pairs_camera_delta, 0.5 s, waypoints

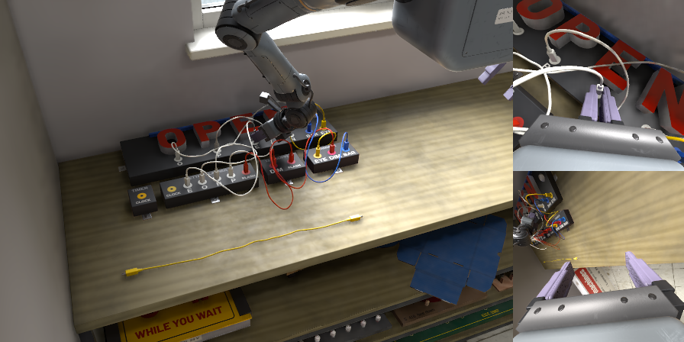R 639 -223 1343, -52 70 49, 84 34 42, 94. L 5 -106 1534, -55 26 79, 64 -47 60, 11. Base. Camera 897, 0 -79 -62

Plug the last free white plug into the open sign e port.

R: position x=-1 y=+0 z=+0 rotation rx=+0.2 ry=+0.4 rz=+0.4 | L: position x=+2 y=+19 z=+9 rotation rx=-1.3 ry=+0.5 rz=-0.7 grip=-11 | base forward=+0 left=+0 turn_left=+0.0
